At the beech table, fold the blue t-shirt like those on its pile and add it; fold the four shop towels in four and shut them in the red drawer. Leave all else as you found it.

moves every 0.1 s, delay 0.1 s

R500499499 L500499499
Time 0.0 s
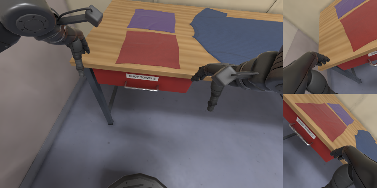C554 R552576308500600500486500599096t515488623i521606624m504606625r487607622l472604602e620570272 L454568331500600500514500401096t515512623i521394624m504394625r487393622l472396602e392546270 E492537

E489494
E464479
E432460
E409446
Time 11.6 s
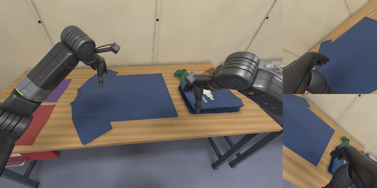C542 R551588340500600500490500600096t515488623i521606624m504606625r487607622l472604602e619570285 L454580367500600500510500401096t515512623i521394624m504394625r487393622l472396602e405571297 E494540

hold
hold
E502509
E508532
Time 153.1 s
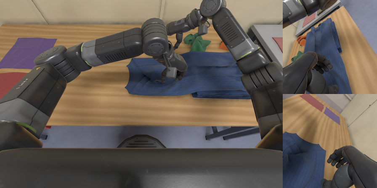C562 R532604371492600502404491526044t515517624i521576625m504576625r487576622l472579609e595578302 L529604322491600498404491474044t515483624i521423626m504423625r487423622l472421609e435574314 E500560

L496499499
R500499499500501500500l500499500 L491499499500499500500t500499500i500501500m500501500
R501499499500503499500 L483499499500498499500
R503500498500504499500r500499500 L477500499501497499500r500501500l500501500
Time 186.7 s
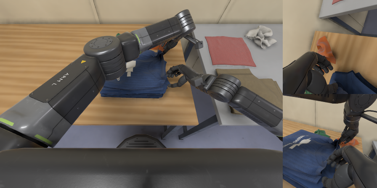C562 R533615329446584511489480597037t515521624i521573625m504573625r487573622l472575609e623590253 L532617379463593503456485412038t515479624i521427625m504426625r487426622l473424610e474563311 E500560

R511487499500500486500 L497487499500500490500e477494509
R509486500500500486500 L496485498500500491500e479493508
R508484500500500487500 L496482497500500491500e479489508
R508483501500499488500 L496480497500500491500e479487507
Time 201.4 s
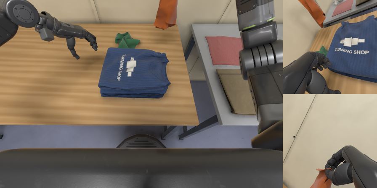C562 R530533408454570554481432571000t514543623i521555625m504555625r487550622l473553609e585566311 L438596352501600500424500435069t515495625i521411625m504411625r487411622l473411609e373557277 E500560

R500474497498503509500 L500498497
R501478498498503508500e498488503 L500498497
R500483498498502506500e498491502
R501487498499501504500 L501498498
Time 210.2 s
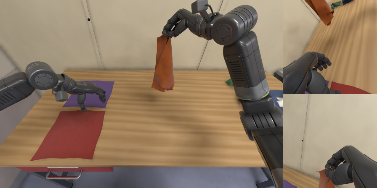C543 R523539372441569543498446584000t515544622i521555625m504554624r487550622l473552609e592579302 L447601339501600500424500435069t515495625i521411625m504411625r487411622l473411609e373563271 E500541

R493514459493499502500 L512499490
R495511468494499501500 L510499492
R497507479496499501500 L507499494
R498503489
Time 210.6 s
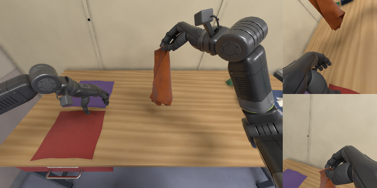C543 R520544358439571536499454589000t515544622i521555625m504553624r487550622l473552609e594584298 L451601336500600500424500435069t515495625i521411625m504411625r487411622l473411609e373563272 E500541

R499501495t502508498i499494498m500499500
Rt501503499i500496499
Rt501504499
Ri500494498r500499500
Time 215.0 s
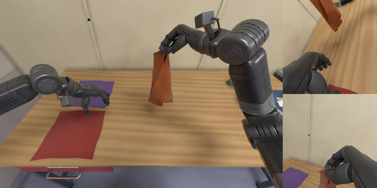C543 R519545356438571535498454589000t515543623i521555626m504554625r487549622l473551609e595585298 L452601336500600500424500435069t515495625i521411625m504411625r487411622l473411609e373563272 E500541

hold
hold
hold
hold
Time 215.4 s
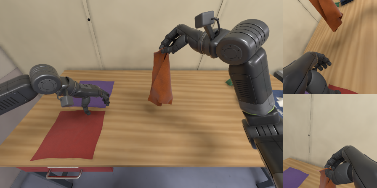C543 R519545356438571535498454589000t515543623i521555626m504554625r487549622l473551609e595585298 L452601336500600500424500435069t515495625i521411625m504411625r487411622l473411609e373563272 E500541

hold
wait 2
L501499499500500499500
L502499500499500499500
L503499501498499497500
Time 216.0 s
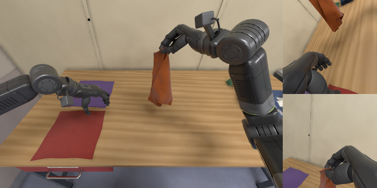C543 R519545356438571535498454589000t515543623i521555626m504554625r487549622l473551609e595585298 L452601336500600500424500435069t515495625i521411625m504411625r487411622l473411609e373563272 E500541

L506499502497498496500i500501500r501501500l500499500
L508499504495498494500t500499500m500501500
L510499506494498493500t500498500i500502500m500502500r500502500
L512499507493497491500t500496500i500503500
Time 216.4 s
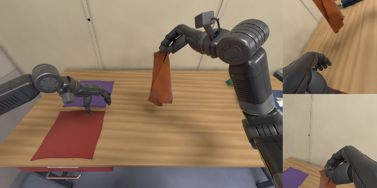C543 R519545356438571535498454589000t515543623i521555626m504554625r487549622l473551609e595585298 L454601337506600496425502434069t515495625i521412625m504411625r488411622l473410609e374564274 E500541

L515500507492497490500t500499500i500502500m500502500l500501500
L516500508491497488500t500497500i500503500r500501500
L517499510490496487500t500492500i500505500m500503500r500502500l500502500
L517499510490496488500t500499500i500502500m500501500
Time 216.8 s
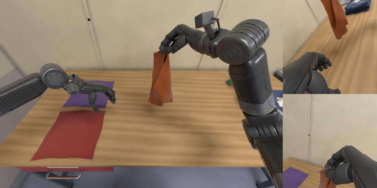C543 R519545356438571535498454589000t515543623i521555626m504554625r487549622l473551609e595585298 L460602340520597485428504431064t515493625i521414625m504413625r487413622l473411609e377567278 E500541

L518500509490496488500t500494500i500504500m500503500r500502500l500502500
L517500509490496487500t500502500i500499500m500501500e510509510
L517501509490496487500t500501500i500499500m500502500r500502500l500502500e509507509
L517501509491496488500t500502500i500499500e510510509
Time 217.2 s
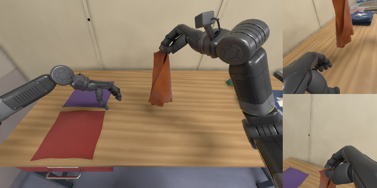C543 R519545356438571535498454589000t515543623i521555626m504554625r487549622l473551609e595585298 L467601344538588473433506426055t515487625i521418625m504416625r487415622l473413609e381571282 E500541

L517501509491496488500t500499500i500501500m500502500r500502500l500502500
L517501509490496487500t500496500i500503500m500501500r500502500
L517500509490496487500t500499500i500502500m500502500l500502500
L518501509490496487500t500496500i500503500r500502500
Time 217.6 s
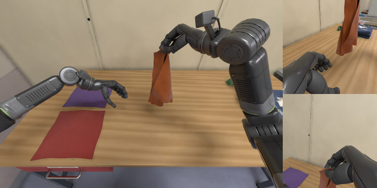C543 R520545356438571535498454589000t515543623i521555626m504554625r487549622l473551609e595585298 L475601347554576464438507422055t515488625i521418625m504417625r487417622l473416609e385575285 E500541

L518501509490496487500t500491499i500505500m500504500r500503500l500502500
L518501509490496488500t500499500i500501500m500501500
L518501509490496488500t500495499i500504500m500503500r500502500l500502500
L518501509490496487500t500503500i500499500m500501500
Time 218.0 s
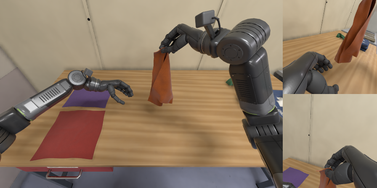C543 R519545356438571535498454589000t515543623i521555626m504554625r487549622l473551609e595585298 L482602351568559457444506418045t515482624i521422625m504420625r487420622l473418609e391582288 E500541

L517502508490496487500t500501500i500501500m500502500r500502500
L516501508491496488500i500499500l500501500
L516501507491496489500m501500500l500502500
L515501506492497490500i500501500m500501500
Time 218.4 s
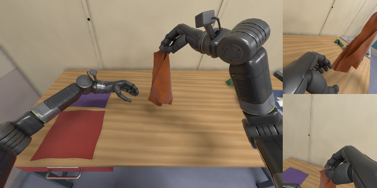C543 R519545356438571535498454589000t515543623i521555626m504554625r487549622l473551609e594585297 L490602355579540454449504414046t515483624i521423625m504422625r487421622l473419609e398589290 E500541

L512501504493497492500i499500500m500501500r500501500
L509501503495498494500t500495500i500502500
L507500503496498495500t500499500i500500501
L505499502497499496500i500501500
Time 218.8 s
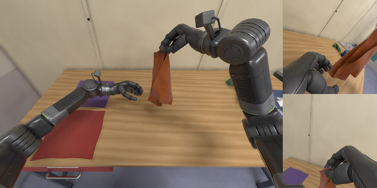C543 R519545356438571535498454589000t515543623i521555626m504554625r487549622l473551609e594585297 L495602357585526454452501412045t515483624i521423625m504423625r487422622l473421609e403593291 E500541

L504499500
L502499499500499499500t500501500e500498501
hold
hold
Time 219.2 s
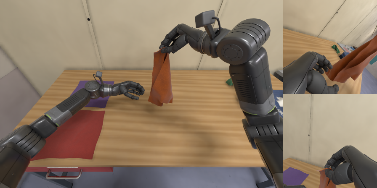C543 R519545356438571535498454589000t515543623i521555626m504554625r487549622l473551609e594585297 L497602358587521455454500411044t515482624i521424625m504423625r487423622l473421609e404595291 E500541

hold
hold
hold
L499499499
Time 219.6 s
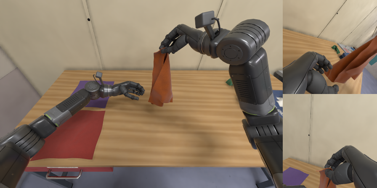C543 R519545356438571535498454589000t515543623i521555626m504554625r487549622l473551609e594585297 L497602358587521455454500411044t515483624i521424625m504423625r487423622l473421609e404594291 E500541

hold
hold
hold
L500500497500499500500r500501499l500501500
L501501495500497500500t500495500i500502500m500501500r500504499l500503500
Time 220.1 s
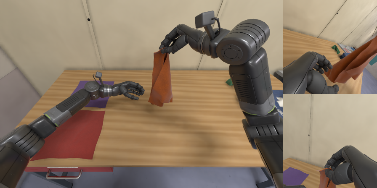C543 R519545356438571535498454589000t515543623i521555626m504554625r487549622l473551609e594585297 L496602358587521455454500411044t515483624i521424625m504423625r487423622l473421609e404594291 E500541

L504503493500493499500t500498500m500502500r500503500l500502500
L508505491499490498500t500497500m500501500r500505500l500505500
L510506490499488498500t501490498i500505499m500504499
L511506490499487498500t500496500i500504500m500505500r500504500l500504500
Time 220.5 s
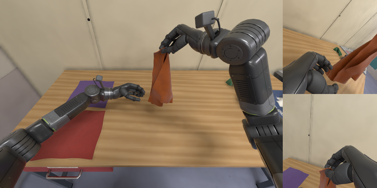C543 R519545356438571535498454589000t515543623i521555626m504554625r487549622l473551609e594585297 L498604356591520462462500408040t515480624i521426625m504424625r487426622l473424609e401596288 E500541

L512505490500489499500i500504500
L513504491500493499500t499504501i500499501m500501501
L514502493500497499500t500495499i500502500m500501500
L515502495t499500500i500501500m500502500
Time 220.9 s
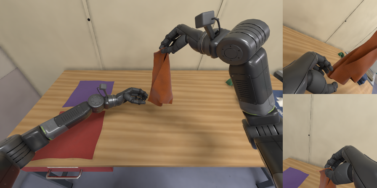C543 R519545356438571535498454589000t515543623i521555626m504554625r487549622l473551609e594585298 L503606354595518476476500403031t515476624i521430625m504429625r488430622l473428609e398598284 E500541

L515501496t500495499i500503499r500504500l500505500
L513501496t500502501i501500500r500499500l500501500
L510501497r500499500
L506499498i500499501l500498500
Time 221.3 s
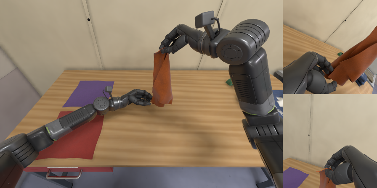C543 R519545356438571535498454589000t515543623i521555626m504554625r487549622l473551609e594585297 L509607352596517477476500403027t515473624i521432625m504431625r488432622l473431609e400598286 E500541

L503499499t500501500
Ll500499500
hold
hold
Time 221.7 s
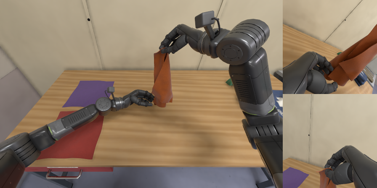C543 R519545356438571535498454589000t515543623i521555626m504554625r487549622l473551609e594585297 L510607352596517477476500403030t515475624i521431626m504431625r487430622l473429609e401598287 E500541

hold
hold
hold
hold
hold
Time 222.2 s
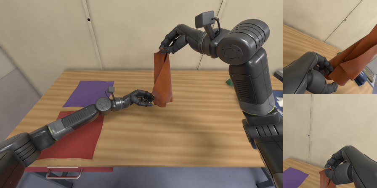C543 R519545356438571535498454589000t515543623i521555626m504554625r487549622l473551609e594585297 L510607352596517477476500403030t515476624i521431626m504431625r487430622l473428609e401598287 E500541

hold
hold
hold
hold
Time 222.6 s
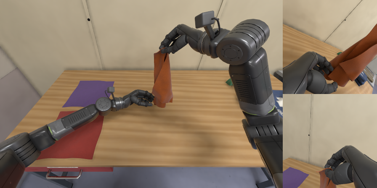C543 R519545356438571535498454589000t515543623i521555626m504554625r487549622l473551609e594585297 L510607352596517477476500403030t515476624i521431626m504431625r487430622l473428609e401598287 E500541

hold
hold
hold
hold
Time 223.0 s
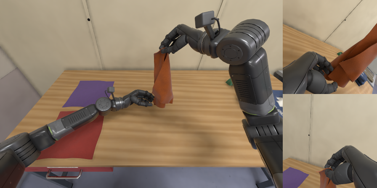C543 R519545356438571535498454589000t515543623i521555626m504554625r487549622l473551609e594585297 L510607352596517477476500403030t515476624i521431626m504431625r487430622l473428609e401598287 E500541

hold
hold
hold
hold
L499499500
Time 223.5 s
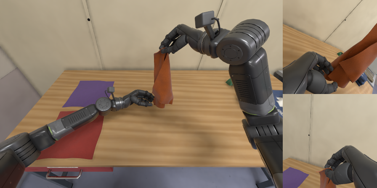C543 R519545356438571535498454589000t515543623i521555626m504554625r487549622l473551609e594585297 L510607352596517477476500403030t515476624i521431626m504431625r487430622l473428609e401598287 E500541

L499499502t500501500i500499500m500499500r500499500l500499500
L499500504
L500500505
L500500504
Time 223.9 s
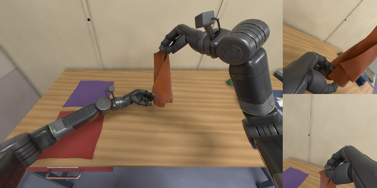C543 R519545356438571535498454589000t515543623i521555626m504554625r487549622l473551609e594585297 L510608353596517477476500403031t515476624i521430626m504430625r487429622l473427609e402599287 E500541

L500499502
L502500500
L505499500
L506499500
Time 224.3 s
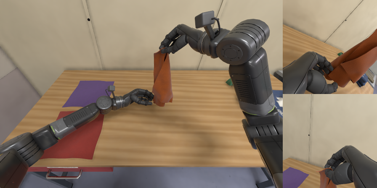C543 R519545356438571535498454589000t515543623i521555626m504554625r487549622l473551609e594585297 L511608355596517477476500403032t515476624i521430626m504430625r487429622l473427609e403599287 E500541

L505499499
hold
hold
hold
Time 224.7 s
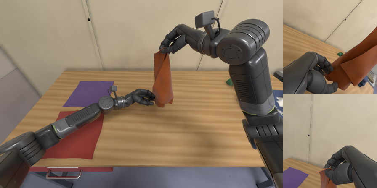C543 R519545356438571535498454589000t515543623i521555626m504554625r487549622l473551609e594585297 L512608355596517477476500403032t515476624i521430626m504430625r487429622l473427609e404599288 E500541

hold
hold
hold
hold
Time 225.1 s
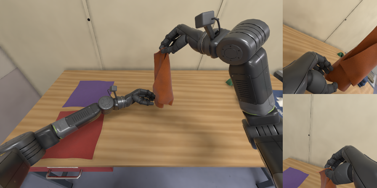C543 R519545356438571535498454589000t515543623i521555626m504554625r487549622l473551609e594585297 L512608355596517477476500403032t515476624i521430626m504430625r487429622l473427609e404599288 E500541

L497499499t500501500i500499500m500499500r500499500l500499500
L494499498t500502500i500498500m500498500r500498500l500498500
L490498498t500503500i500497500m500497500r500497500l500497500
L488497498i500498500m500498500r500498500l500498500
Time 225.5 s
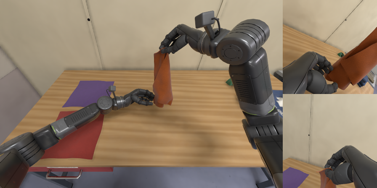C543 R519545356438571535498454589000t515543623i521555626m504554625r487549622l473551609e594585297 L511608354596517477476500403034t515477624i521428626m504429625r487428622l473426609e404599287 E500541

L486497498t500504500i500497500m500497500r500497500l500496500
L486497498t500502500i500498500m500498500r500498500l500498500e490496495
L486497498t500504500i500496500m500496500r500496500l500496500
L487497498t500502500i500498500m500498500r500498500l500499500
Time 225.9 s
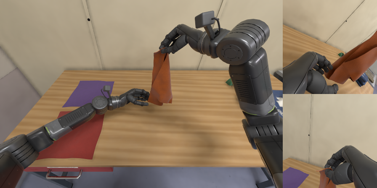C543 R519545356438571535498454589000t515543623i521555626m504554625r487549622l473551609e594585298 L505607354596517477476500403040t515481624i521425626m504425625r487425622l472423609e400599285 E500541

L489498499t500504500i500497500m500497500r500497500l500497500
L493498499
L496499499
hold
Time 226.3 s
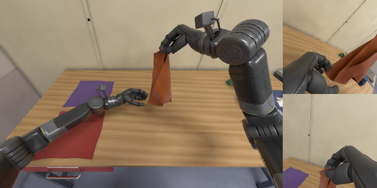C543 R519545356438571535498454589000t515543623i521555626m504554625r487549622l473551609e594585297 L501607354596517477476500403047t514484624i521422626m504422625r487422622l472420609e398598284 E500541

hold
hold
hold
hold
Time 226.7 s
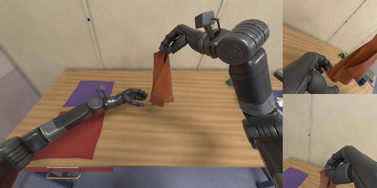C543 R519545356438571535498454589000t515543623i521555626m504554625r487549622l473551609e594585297 L501607354596517477476500403048t514485624i521422626m504422625r487421622l472419609e398599283 E500541

hold
hold
hold
hold
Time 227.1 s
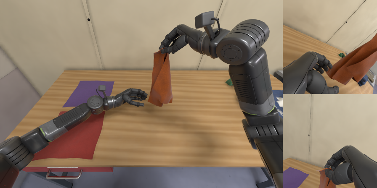C543 R519545356438571535498454589000t515543623i521555626m504554625r487549622l473551609e594585297 L501607354596517477476500403048t514485624i521422626m504422625r487421622l472419609e398599283 E500541

hold
hold
hold
hold
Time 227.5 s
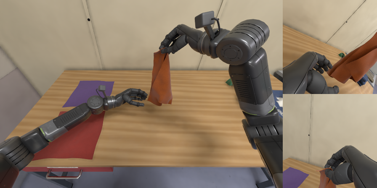C543 R519545356438571535498454589000t515543623i521555626m504554625r487549622l473551609e594585297 L501607354596517477476500403048t514485624i521422626m504422625r487421622l472419609e398599283 E500541

hold
hold
hold
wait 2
L502499499500499500500
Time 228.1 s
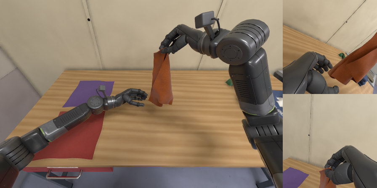C543 R519545356438571535498454589000t515543623i521555626m504554625r487549622l473551609e594585297 L501607354596517477476500403048t514485624i521422626m504422625r487421622l472419609e398599283 E500541

L504499499500497500500
L507499499500495500500
L509500499500494501500
L511500499500493501500
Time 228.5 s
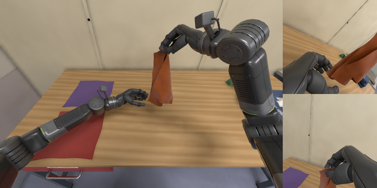C543 R519545356438571535498454589000t515543623i521555626m504554625r487549622l473551609e594585297 L503607354596517480480500402048t514485624i521422626m504422625r487421622l472419609e397598284 E500541

L511500499500493500500
L512499498500494500500
L512500498500496500500
L511499499
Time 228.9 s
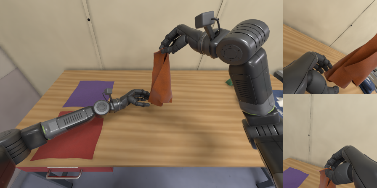C543 R519545356438571535498454589000t515543623i521555626m504554625r487549622l473551609e594585297 L507608354598517488488500401048t514485624i521422626m504422625r487421622l472419609e397592288 E500541

L510500499
L508499499
L505499499
L502499499
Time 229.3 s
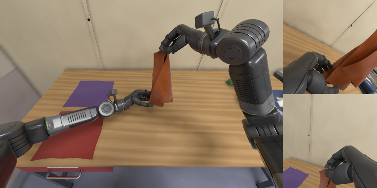C543 R519545356438571535498454589000t515543623i521555626m504554625r487549622l473551609e594585297 L511608354598518490490500400048t514485624i521422626m504422625r487421622l472419609e399588291 E500541

L501499499
hold
hold
hold
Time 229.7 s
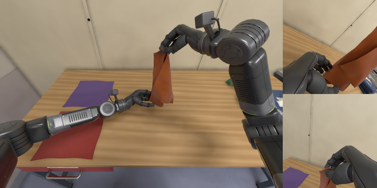C543 R519545356438571535498454589000t515543623i521555626m504554625r487549622l473551609e594585297 L512608354598518491490500400048t514485624i521422626m504422625r487421622l472419609e399588292 E500541

hold
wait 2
Lt501498500i500502500m500501500r500501500l500501500
L499499499t501496500r500506500l500506500
L498499499t501491499i500505499m500502499r500507500
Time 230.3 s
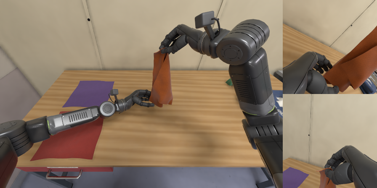C543 R519545356438571535498454589000t515543623i521555626m504554625r487549622l473551609e594585297 L512608354598518490490500400048t515485624i521422626m504422625r487422622l472420609e399588292 E500541

L498499499t500496500i500504500m500504500r500504500l500503500
L498498499t500495499i500504499m500502499r500504500l500504500
L498499500t500501500i500501500m500501500r500502500l500502500
L498499500t500497500i500505500m500504500r500504500l500505500
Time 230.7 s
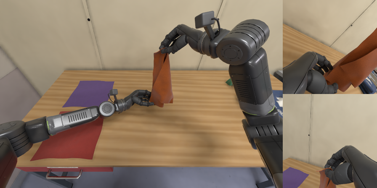C543 R519545356438571535498454589000t515543623i521555626m504554625r487549622l473551609e594585297 L512608354598518490490500400037t515478624i521427625m504425625r487428622l472425609e399588292 E500541

L498499499
Lm500504500
L499499499t499500500i500501500r500501500
Lt500495499i500503499m500501500r500504500l500504500
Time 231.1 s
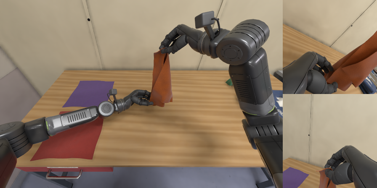C543 R519545356438571535498454589000t515543623i521555626m504554625r487549622l473551609e594585297 L511608354598518490490500400030t515476624i521432625m504429625r487432622l472430609e398589291 E500541

Lt500499500i500502500m500501500r500502500l500502500
Lt500497500i500503500m500504500r500502500
Lt500498501
Lt500500501i500499500m500501500r500501500l500501500
